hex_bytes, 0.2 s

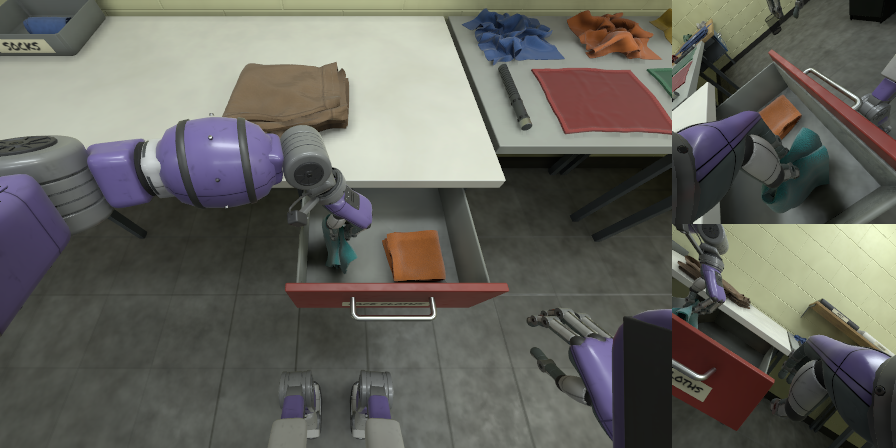R 312 435 31, 0 88 47, 0 -47 88, 32, tips 15 24 124, 21 70 125, 4 70 125, -12 70 121. L 13 498 239, -22 98 1, -97 -22 5, 1, tips 22 -33 125, 22 -51 126, 3 -47 125, -11 -42 119. Base. Head 0 62. Camera 1253, 0 88 47, 100 0 0

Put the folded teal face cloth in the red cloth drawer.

800800800800800800AB98008008008008008008008008008008008007F573C83F7867F882FFEF800800800800800800800800800800800800800800800800800
